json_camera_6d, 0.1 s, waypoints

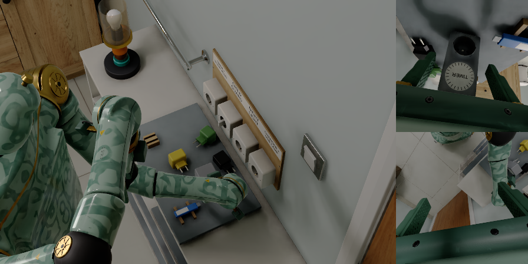R -149 90 1399, 2 58 82, 13 -81 57, 110. L 35 156 1901, -23 0 97, -91 35 -22, 82. Base. Camera 2507, -2 -58 -82
{"right": {"position": [-0.149, 0.090, 1.399], "rotation": [-0.991, -0.094, 0.091, 0.129, -0.812, 0.569], "gripper": 0.110}, "left": {"position": [0.035, 0.156, 1.901], "rotation": [0.339, 0.937, 0.079, -0.911, 0.348, -0.220], "gripper": 0.082}, "base": [0.000, 0.000, 0.000]}

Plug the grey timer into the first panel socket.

{"right": {"position": [-0.149, 0.090, 1.399], "rotation": [-0.991, -0.094, 0.091, 0.129, -0.812, 0.569], "gripper": 0.110}, "left": {"position": [0.025, 0.155, 1.938], "rotation": [0.336, 0.938, 0.085, -0.914, 0.346, -0.213], "gripper": 0.082}, "base": [0.000, 0.000, 0.000]}
